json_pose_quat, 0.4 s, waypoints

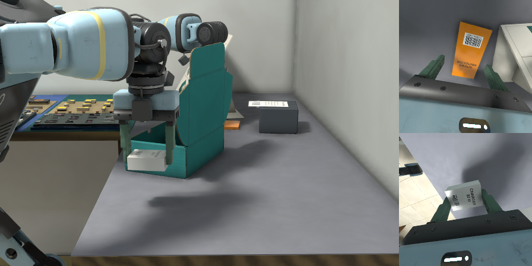R 515 -182 98, 0 0 -100, 100 7 0, 68. L 516 443 70, 0 1 -100, -7 100 1, 93. Base. Camera 799 -1056 383, -20 95 -26, 98 21 0
{"right": {"position": [0.515, -0.182, 0.098], "rotation": [0.001, 0.683, 0.730, 0.001], "gripper": 0.068}, "left": {"position": [0.516, 0.443, 0.070], "rotation": [0.001, 0.037, -0.999, -0.003], "gripper": 0.093}, "base": [0.000, 0.000, 0.000]}

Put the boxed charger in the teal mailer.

{"right": {"position": [0.452, -0.117, 0.107], "rotation": [0.000, 0.715, 0.699, -0.004], "gripper": 0.067}, "left": {"position": [0.516, 0.443, 0.069], "gripper": 0.094}}
